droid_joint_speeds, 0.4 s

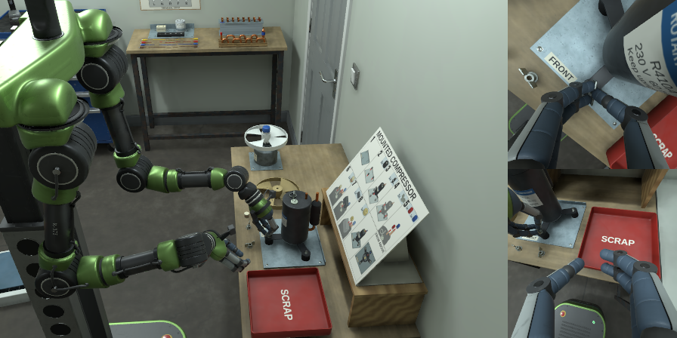R joints -1 -20 125 51 -78 60, 462 -106 982, 68 19 -71, 27 -96 0, 23, tips 0 -20 145, 12 19 147, -12 19 147. L joints -11 1 97 21 -53 133, 568 112 883, 26 7 -96, 67 -73 13, 0, tips 0 8 145, 12 -5 146, -12 -8 146. Torso joints 711. Base. Camera 419 -1080 2017, 6 81 -59, 100 -8 1

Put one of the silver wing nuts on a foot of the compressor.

[0.00, 0.00, 0.00, 0.00, 0.00, 0.00, 0.82, 0.000, 0.000, 0.000, 0.000, 0.000, 0.000, 0.000, 0.000, 0.000, -0.01, 0.00, -0.02, 0.00, 0.02, 0.00, 1.00, 0.000, 0.012, 0.004, 0.000, -0.011, 0.004, 0.000, -0.015, 0.006, 0.000, 0.000, 0.000, 0.000]
